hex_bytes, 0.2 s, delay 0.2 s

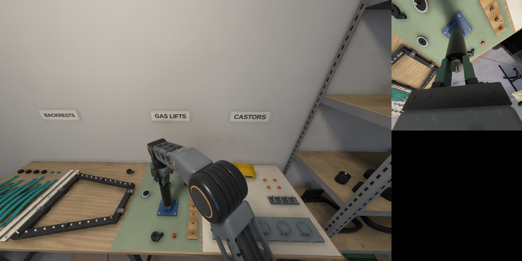R -158 521 440, 0 100 0, 83 0 -56, 26. Base. Camera 766, 0 49 87, 100 0 0

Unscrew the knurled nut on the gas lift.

8008008007FD8032B0FFF800800800
